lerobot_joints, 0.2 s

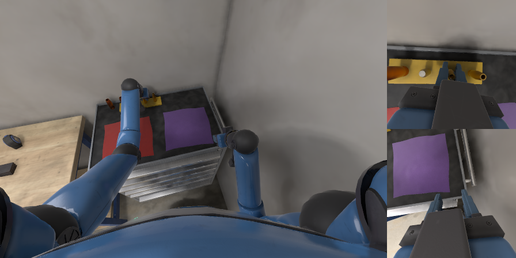R joints -11 -7 145 0 -103 0, 433 -144 1069, 56 11 -82, 19 -98 0, 49. L joints 4 37 70 0 -75 0, 758 260 1003, 53 3 -85, 7 -100 1, 20. Torso joints 744. Base. Camera 101 -3 1657, 54 -3 -84, -5 -100 0
{"right_j1.pos": -11.4, "right_j2.pos": -7.1, "right_j3.pos": 144.6, "right_j4.pos": 0.0, "right_j5.pos": -103.0, "right_j6.pos": 0.3, "right_grip.pos": 52, "left_j1.pos": 3.9, "left_j2.pos": 36.6, "left_j3.pos": 69.8, "left_j4.pos": 0.5, "left_j5.pos": -74.6, "left_j6.pos": 0.0, "left_grip.pos": 21, "t1.pos": 743.9, "forward.pos": 0.0, "left.pos": 0.0, "turn_left.pos": 0.0}

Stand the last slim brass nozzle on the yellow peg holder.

{"right_j1.pos": -11.4, "right_j2.pos": -7.1, "right_j3.pos": 144.6, "right_j4.pos": 0.0, "right_j5.pos": -103.0, "right_j6.pos": 0.3, "right_grip.pos": 52, "left_j1.pos": 4.0, "left_j2.pos": 36.6, "left_j3.pos": 69.9, "left_j4.pos": 0.5, "left_j5.pos": -74.6, "left_j6.pos": 0.0, "left_grip.pos": 39, "t1.pos": 743.9, "forward.pos": 0.0, "left.pos": 0.0, "turn_left.pos": 0.0}
